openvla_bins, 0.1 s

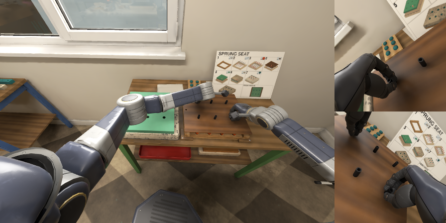R 353 35 660, 1 53 85, 6 -85 53, 1, tips 16 39 124, 24 56 125, 6 54 125, -10 42 56, -22 42 51. L 183 -66 744, 1 54 84, -5 84 -54, 0, tips 16 -38 123, 23 -49 125, 7 -56 126, -10 -43 56, -22 -42 51. Base. Head 11 50. Camera 612, 0 -64 -77

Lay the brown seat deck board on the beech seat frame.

128 130 130 128 128 128 0 128 128 128 128 128 128 128 128 128 128 128 128 128 128 128 128 130 130 128 128 128 0 127 128 129 128 128 128 128 128 128 128 128 128 128 128 128 128 128 128 128 128
